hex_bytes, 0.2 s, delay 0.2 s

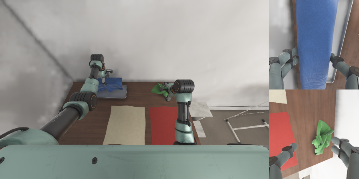R 233 567 363, -5 91 42, 0 -42 91, 80, tips 0 -49 146, 12 48 147, -12 48 147. L -250 626 524, 0 100 3, 0 3 -100, 65, tips 0 42 145, 12 -40 147, -12 -39 147. Base. Head 0 55. Camera 1558, 1 82 57, 100 -1 0

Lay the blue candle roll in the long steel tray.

8008008008008008005E08008008008008008008008008008087D381C8298027FF9A8800800800800800800800800800800800800800800
